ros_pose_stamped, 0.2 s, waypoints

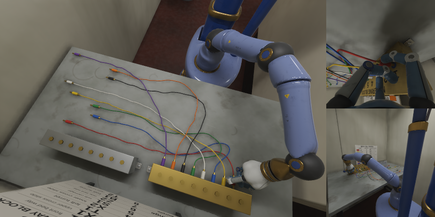R 673 188 44, 31 -28 -91, 95 10 29, 19, tips 0 27 99, 11 3 130, -13 4 130. Base. Camera 706 -96 676, -34 -9 -94, -30 95 2
pose: {position: {x: 0.6731, y: 0.1882, z: 0.0437}, orientation: {x: 0.672, y: 0.709, z: 0.002, w: 0.213}}
gripper: {position: 0.0191}
thumb: {thumb_x: 0.0000, thumb_y: 0.0271, thumb_z: 0.0991}
index: {index_x: 0.0111, index_y: 0.0029, index_z: 0.1298}
middle: {middle_x: -0.0135, middle_y: 0.0038, middle_z: 0.1302}
base: {forward: 0.0000, left: 0.0000, turn_left: 0.000}

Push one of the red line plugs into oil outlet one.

pose: {position: {x: 0.6788, y: 0.1899, z: 0.0437}, orientation: {x: 0.668, y: 0.706, z: 0.022, w: 0.233}}
gripper: {position: 0.0044}
index: {index_x: 0.0018, index_y: 0.0022, index_z: 0.1231}
middle: {middle_x: -0.0059, middle_y: 0.0033, middle_z: 0.1266}
base: {forward: 0.0003, left: -0.0003, turn_left: 0.000}
